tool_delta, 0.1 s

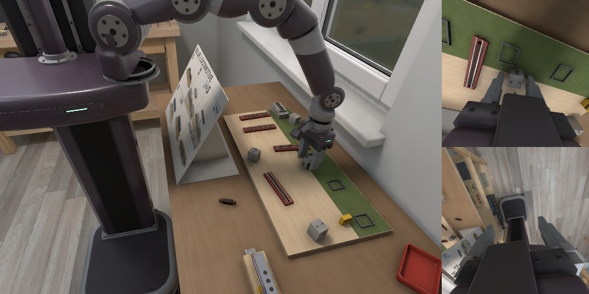R -401 191 262, 0 100 0, -98 0 -22, 94. L 272 535 591, -1 100 0, 39 0 -92, 48. Base. Camera 576, 0 64 77, 100 -1 0

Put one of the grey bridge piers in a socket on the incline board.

R500500500500500500500 L500500500500500500469
